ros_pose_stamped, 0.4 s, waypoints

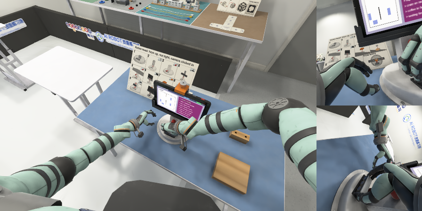R 443 10 54, 22 -8 -97, 34 94 0, 50, tips 12 8 104, 17 71 105, 3 71 105. L 514 111 43, 31 -64 -71, -91 1 -41, 32, tips 13 -17 104, 17 -62 105, 3 -61 105. Base. Camera 86 13 731, 61 10 -79, 16 -99 -1
right_pose: {position: {x: 0.4426, y: 0.0103, z: 0.0539}, orientation: {x: 0.171, y: 0.978, z: -0.019, w: 0.117}}
right_gripper: {position: 0.0503}
right_thumb: {thumb_x: 0.0124, thumb_y: 0.0080, thumb_z: 0.1044}
right_index: {index_x: 0.0174, index_y: 0.0707, index_z: 0.1051}
right_middle: {middle_x: 0.0031, middle_y: 0.0711, middle_z: 0.1051}
left_pose: {position: {x: 0.5136, y: 0.1110, z: 0.0429}, orientation: {x: 0.597, y: -0.706, z: 0.370, w: 0.094}}
left_gripper: {position: 0.0323}
left_thumb: {thumb_x: 0.0128, thumb_y: -0.0167, thumb_z: 0.1040}
left_index: {index_x: 0.0172, index_y: -0.0618, index_z: 0.1049}
left_middle: {middle_x: 0.0035, middle_y: -0.0614, middle_z: 0.1049}
base: {forward: 0.0000, left: 0.0000, turn_left: 0.000}

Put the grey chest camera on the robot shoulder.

right_pose: {position: {x: 0.4422, y: 0.0095, z: 0.0413}, orientation: {x: 0.171, y: 0.978, z: -0.020, w: 0.116}}
right_gripper: {position: 0.0346}
right_thumb: {thumb_x: 0.0164, thumb_y: 0.0511, thumb_z: 0.0904}
right_index: {index_x: 0.0170, index_y: 0.0425, index_z: 0.0995}
right_middle: {middle_x: 0.0035, middle_y: 0.0547, middle_z: 0.1017}
left_pose: {position: {x: 0.5135, y: 0.1110, z: 0.0429}, orientation: {x: 0.597, y: -0.706, z: 0.370, w: 0.094}}
left_gripper: {position: 0.0325}
left_thumb: {thumb_x: 0.0129, thumb_y: -0.0166, thumb_z: 0.1040}
left_index: {index_x: 0.0172, index_y: -0.0616, index_z: 0.1049}
